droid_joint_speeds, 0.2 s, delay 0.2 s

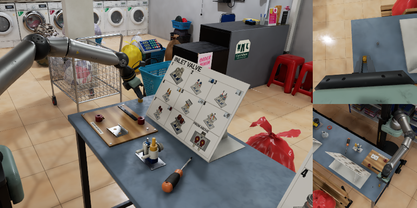R joints 44 69 -56 65 60 43 171, 271 -727 26, 0 -47 -88, -100 0 0, 11. Torso joints 514. Base. Camera -825 -73 582, 74 -51 -43, -56 -83 3

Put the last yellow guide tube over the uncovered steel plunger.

[-0.02, -0.10, -0.05, 0.02, -0.06, 0.09, 0.01, 1.00, 0.000, 0.000, 0.000, 0.00]
